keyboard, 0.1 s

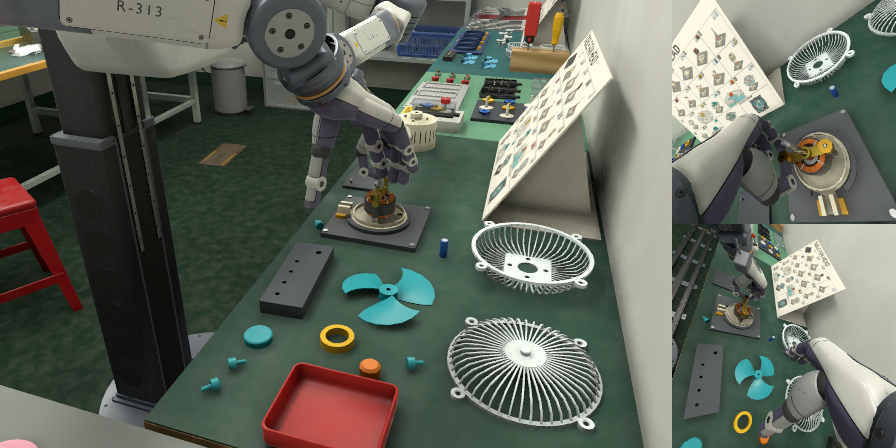R 18 266 586, 0 100 -1, 74 0 67, 96, tips 15 -12 123, 21 106 124, 4 106 125, -13 107 122, -28 104 102. L 86 391 872, -2 100 2, -100 -2 6, 6, tips 17 -31 106, 19 -60 108, 6 -43 67, -10 -42 59, -21 -41 54. Base. Camera 459, 0 48 88, 100 0 0

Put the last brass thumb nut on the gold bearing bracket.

L> f2 x2
